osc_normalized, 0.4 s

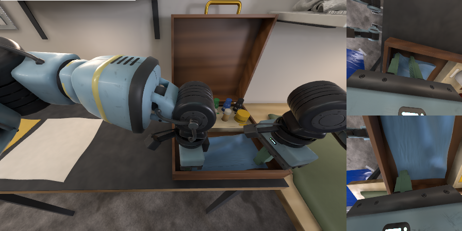R 389 -260 25, 1 -1 -100, 99 15 1, 0. L 387 -39 25, 0 -1 -100, 100 2 0, 26. Base. Head 0 43. Camera 228 0 361, 73 0 -68, 0 -100 0

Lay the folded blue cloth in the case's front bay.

[0.000, 0.000, 0.000, 0.000, 0.000, 0.000, 1.00, -0.027, 0.000, 0.000, -0.005, -0.004, 0.004, 0.42, 0.000, 0.000, 0.000, 0.000, 0.000]
